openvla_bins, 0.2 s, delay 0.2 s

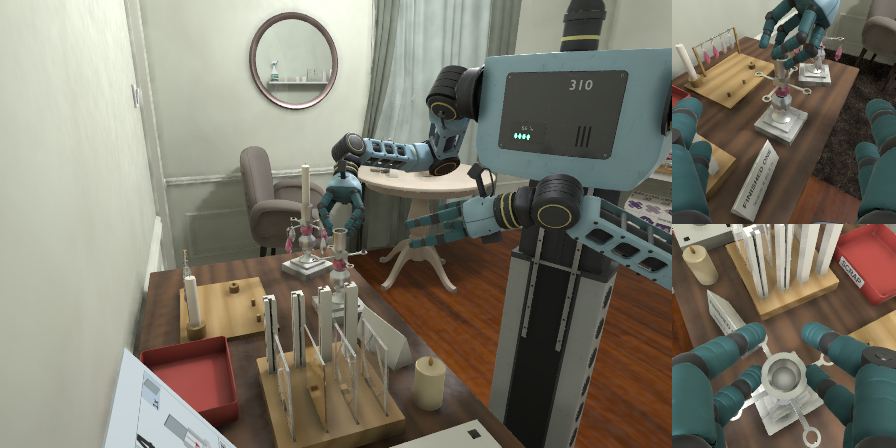R 8 7 914, -10 87 -47, -99 -6 12, 24, tips 19 -20 131, 19 20 131, -19 22 132, -19 -22 132. L 181 1 773, -71 16 69, 65 -25 72, 112, tips 19 66 131, 19 -66 131, -19 -66 131, -19 66 131. Base. Camera 1306, 0 -95 -32

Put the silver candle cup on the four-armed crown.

128 128 128 128 128 128 63 128 124 128 128 132 128 128 130 128 128 125 129 128 128 128 128 128 128 255 128 128 128 128 128 128 128 128 128 128 128 128 128 128 128
